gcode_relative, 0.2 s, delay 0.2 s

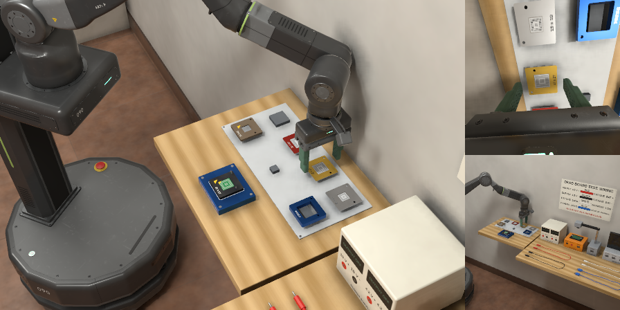R 778 -13 41, 0 0 -100, -64 -77 1, 72. Camera 1037 -925 1054, -32 61 -72, 91 41 -5

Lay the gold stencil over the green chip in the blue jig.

G91 G1 X0.0 Y0.2 Z-0.3
